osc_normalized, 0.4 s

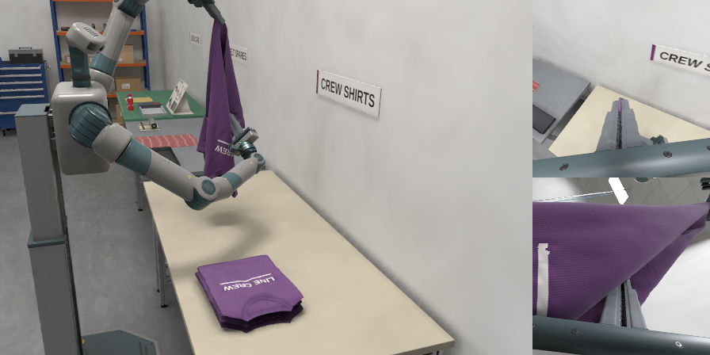R 641 162 1287, -17 80 57, 59 -38 71, 4. L 602 161 1684, 61 40 -68, 56 -83 1, 3. Base. Camera 111 -1885 1750, 30 89 -33, 95 -32 1

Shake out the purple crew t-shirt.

[0.001, 0.003, 0.225, 0.000, 0.000, 0.000, 0.93, -0.003, -0.001, 0.226, 0.000, 0.000, 0.000, 0.93, 0.000, 0.000, 0.000]
